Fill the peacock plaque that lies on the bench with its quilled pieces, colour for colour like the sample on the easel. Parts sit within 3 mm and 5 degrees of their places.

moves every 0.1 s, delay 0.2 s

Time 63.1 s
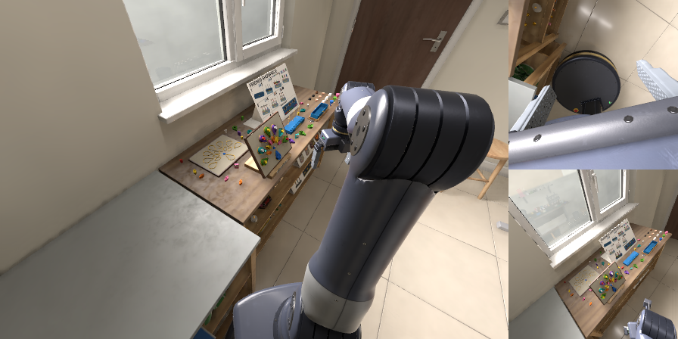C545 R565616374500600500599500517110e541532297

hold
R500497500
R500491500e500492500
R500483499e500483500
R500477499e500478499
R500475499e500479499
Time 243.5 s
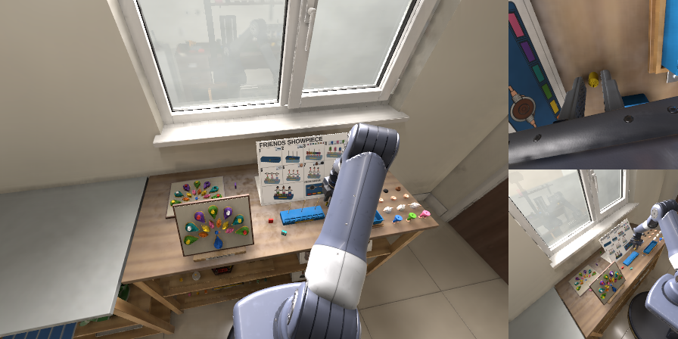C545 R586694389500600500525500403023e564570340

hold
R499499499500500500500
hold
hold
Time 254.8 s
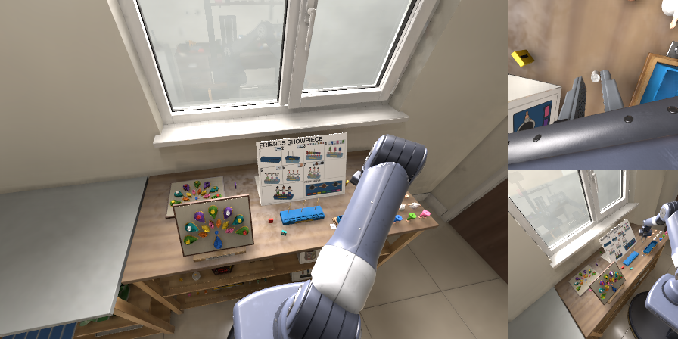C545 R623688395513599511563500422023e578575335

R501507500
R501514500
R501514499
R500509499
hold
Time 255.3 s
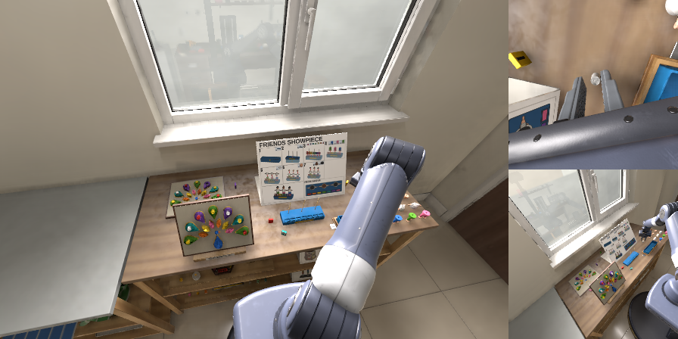C545 R623692395513599511563500422023e579578337

hold
R500499499500499500485
hold
hold
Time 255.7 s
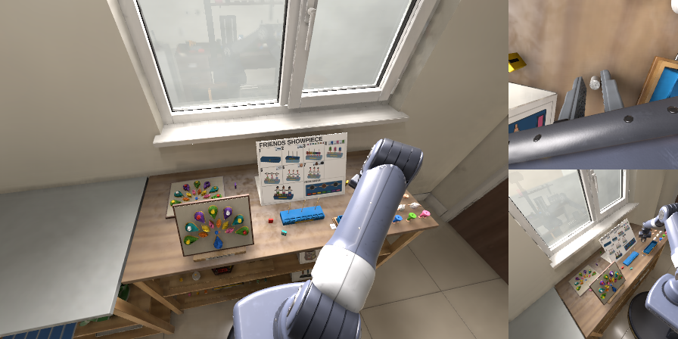C545 R623694395513599511563500422022e580579337

hold
hold
hold
R499494500
R499489500
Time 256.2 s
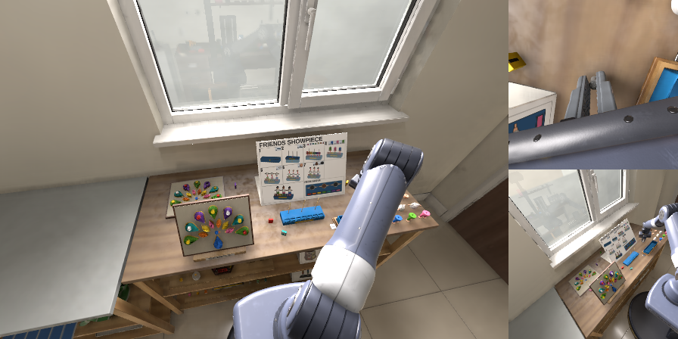C545 R623694395513599511563500423012e580579337

R496485499
R489484499500499500500
R474481499499497501500
R460478500497494502500
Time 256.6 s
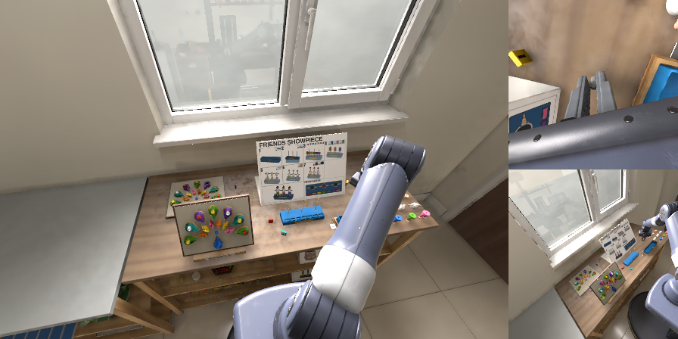C545 R621688395513599511564500423012e577575336

R447479500497492502500
R439481500496491503500
R437483499496491503500
R438485498496490503500
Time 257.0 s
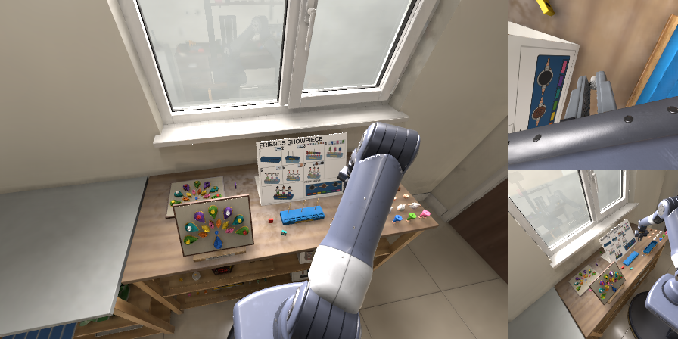C545 R600680395509599508572499431012e566564335

R438486498496489503500
R436486498495488503500
R436486498495488503500
R437487497495487502500
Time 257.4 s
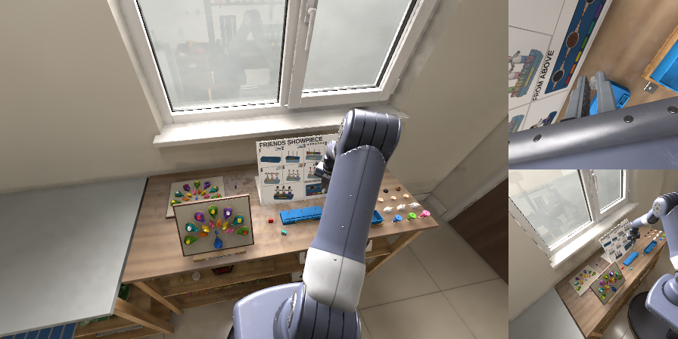C545 R572673395505600502582497443012e552557334

R437487496495485502500
R436487497495484502500
R438489497496484502500
R438491498497483503500
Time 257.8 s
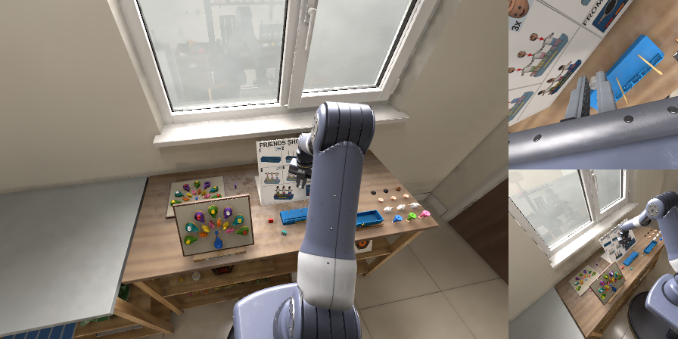C545 R545668394503600496593496463012e538553333

R437493500499483503500
R437496503502484502500
R438500505505485502500
R436503509508485503500
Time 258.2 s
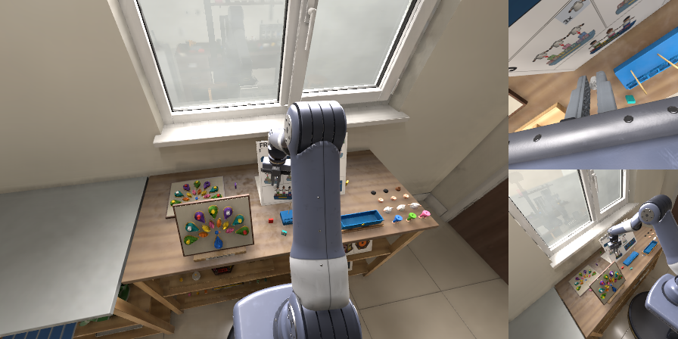C545 R517665394501600495599498487012e525553332

R437507513511487503500
R438510516513490502500
R441513518513492502500
R442515520513493502500
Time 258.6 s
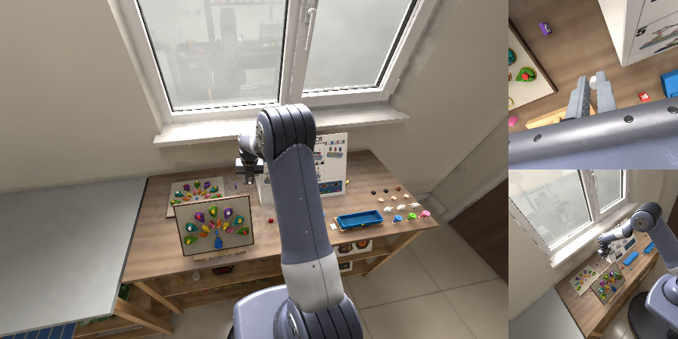C545 R489668399499600509600501507012e512556332

R444517522511495501500
R444519523509497501500
R445520523507498501500
R447520523506498501500
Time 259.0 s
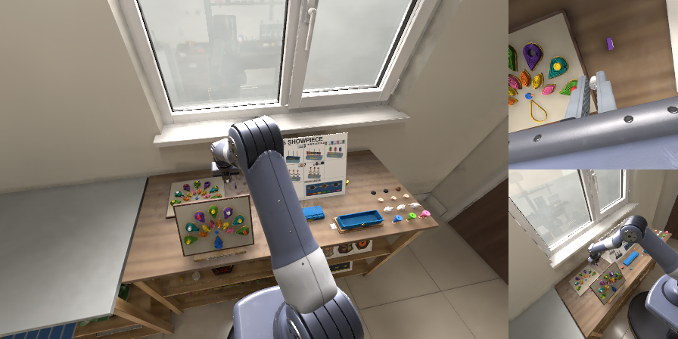C545 R464676409496597524599500515012e498566335

R457517520
R468513515502500501500
R481508510
R490504505
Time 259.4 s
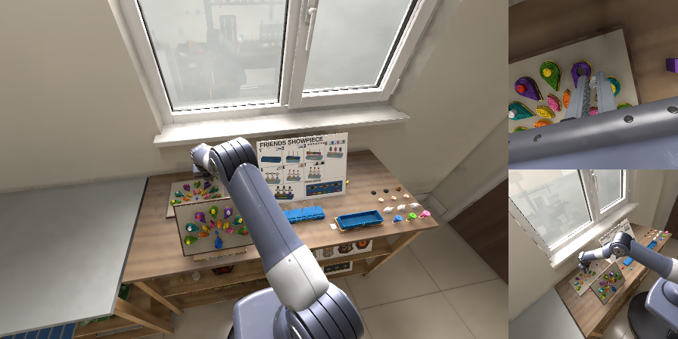C545 R445683417495595529599500517012e487583340

R497501503
hold
hold
hold
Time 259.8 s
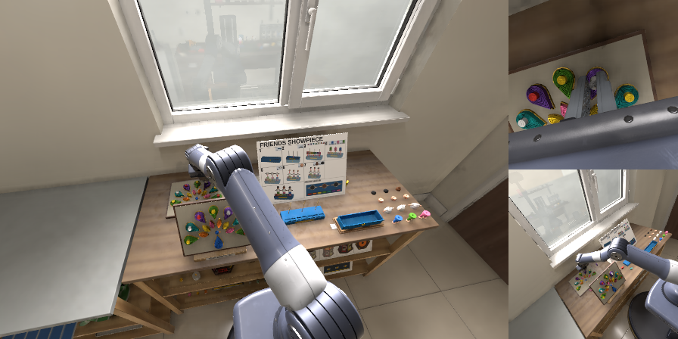C545 R442685419495595530599500517012e486587340

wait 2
R502499499
R503499499
hold
R501498500
hold
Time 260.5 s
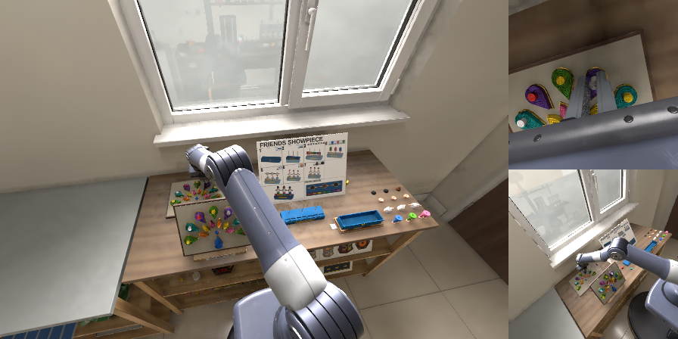C545 R442685419495595530599500517012e486586340

hold
R500502499
R500504500501500500500
R500504500
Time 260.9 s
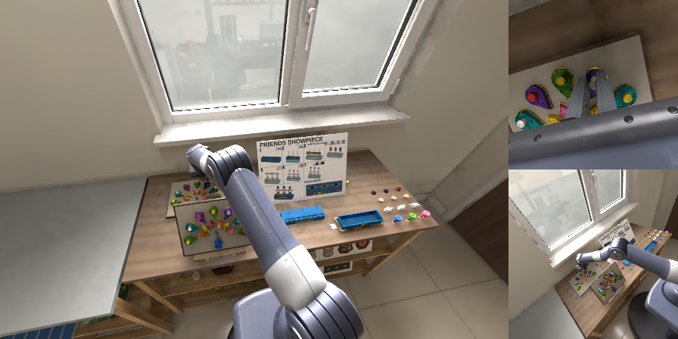C545 R442685419495595530599500517012e486587340

R501503499
R502503498
R502503497
R501502498
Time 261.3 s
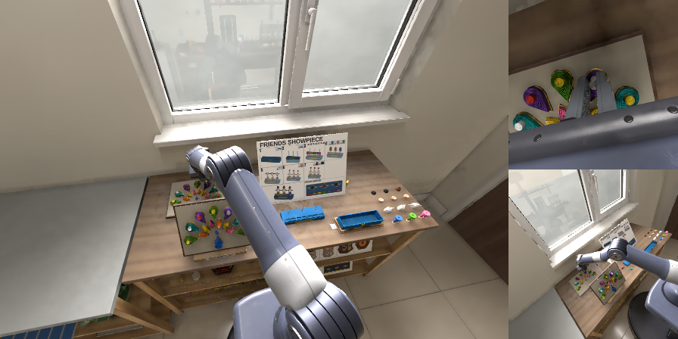C545 R442687419495595531599500517012e486588341

R500501499
hold
R501499500
hold
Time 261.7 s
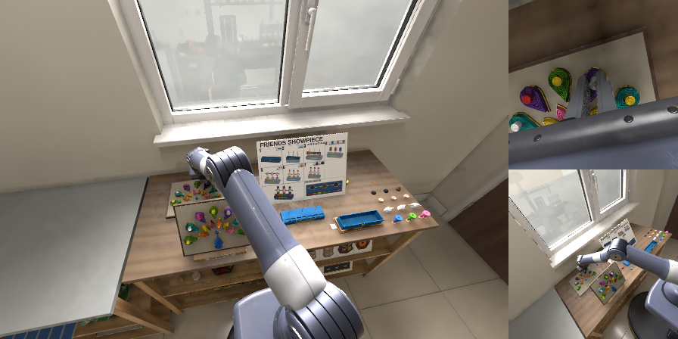C545 R442688419495595530599500517012e485588341

hold
R501500500494500499500
R501500501489500498500
R501502500490500499500
R501503499494500499500
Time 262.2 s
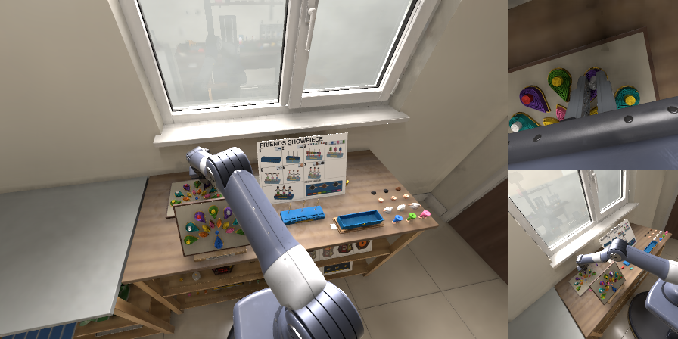C545 R442688419496597525599500517012e485593343

R501503499
R501503499499500500514
R501501500500500500506
hold
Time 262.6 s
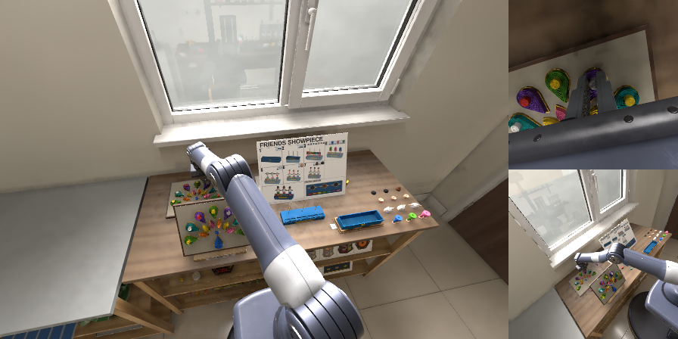C545 R442690419498599517599500517012e485597344

hold
hold
hold
R501492499
R501485497
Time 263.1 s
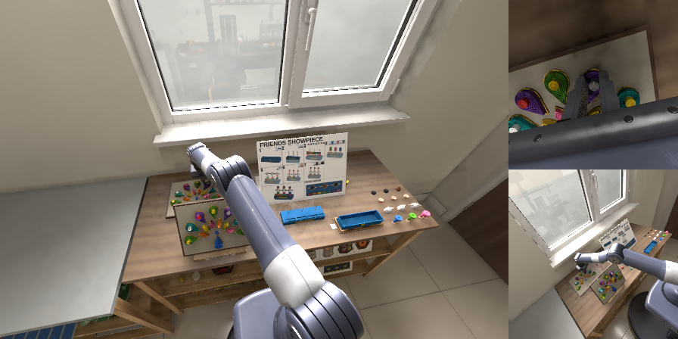C545 R442691419498599517599499517018e485598344

R503477489
R505472478
R506467467
R508465458
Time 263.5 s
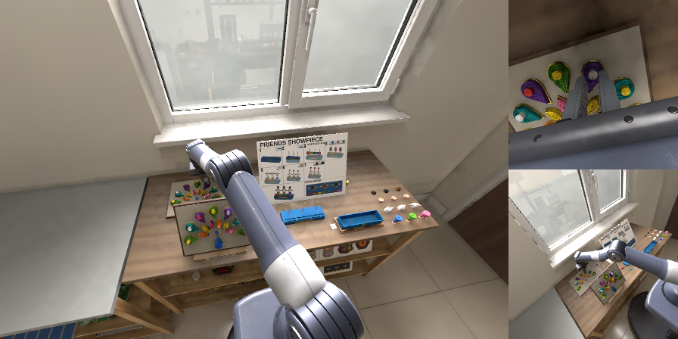C545 R443682414498599517599499517018e486586341

R509462453
R509463452
R509466454
R509467456
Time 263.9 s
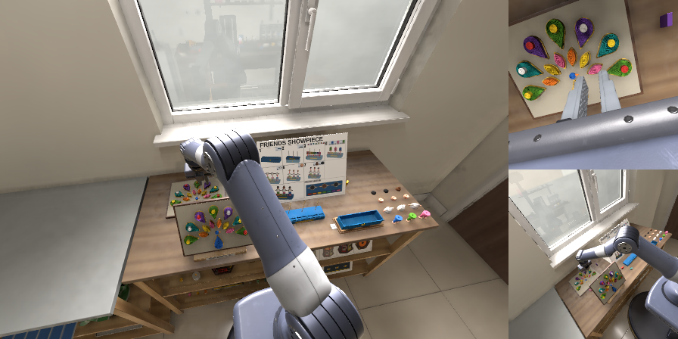C545 R446666396497598517599500517018e490563328

R508472463
R506479472
R504488483
R502493491
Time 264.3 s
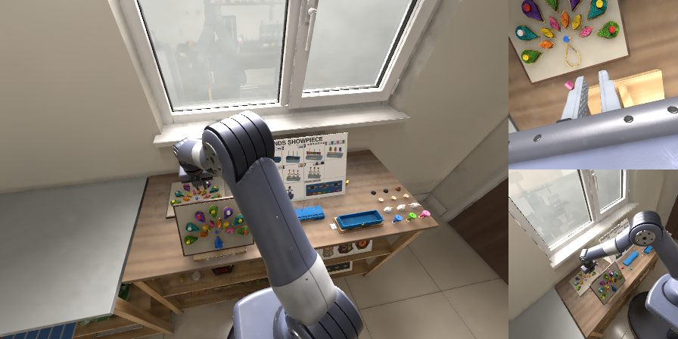C545 R449655380498598517599499517018e495549315

hold
hold
hold
R502499499
